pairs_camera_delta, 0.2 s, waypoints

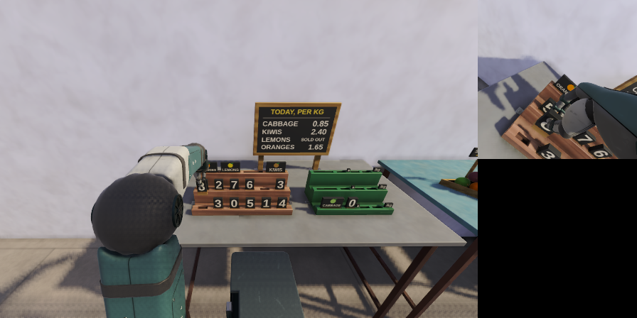R -161 100 789, -3 85 53, -1 -53 85, 7, tips 15 36 124, 24 57 126, 6 58 124. Base. Head -90 28. Camera 630, 0 -88 -47

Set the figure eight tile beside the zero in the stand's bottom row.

position x=+1 y=+0 z=+0 rotation rx=+0.0 ry=+0.0 rz=+0.1 grip=-7 thumb thumb_x=+2 thumb_y=+15 thumb_z=-5 index index_x=-2 index_y=-9 index_z=-3 middle middle_x=+0 middle_y=-5 middle_z=-3 | base forward=-18 left=+0 turn_left=+0.0
